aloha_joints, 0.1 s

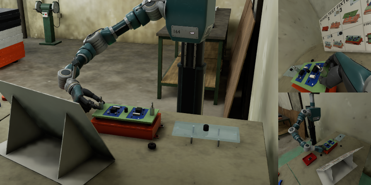R joints 41 49 -53 67 142 -52 -17, 586 -160 89, -24 90 -37, 97 25 -2, 20, tips 14 22 124, 15 72 126, 6 43 74, -10 41 65, -21 39 60. Torso joints 728. Base. Camera 1604 543 624, -83 -43 -37, -46 89 0
[0.716, 0.847, -0.925, 1.174, 2.472, -0.901, -0.299, 0.21, 0.014, 0.022, 0.124, 0.015, 0.072, 0.126, 0.006, 0.043, 0.074, -0.010, 0.041, 0.065, -0.021, 0.039, 0.060, 0.728, 0.000, 0.000, 0.000]

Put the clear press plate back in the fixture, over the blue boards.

[0.739, 0.883, -0.924, 1.236, 2.457, -0.886, -0.235, 0.21, 0.015, 0.022, 0.124, 0.015, 0.071, 0.126, 0.006, 0.043, 0.074, -0.010, 0.041, 0.065, -0.021, 0.039, 0.060, 0.728, 0.000, 0.000, 0.000]
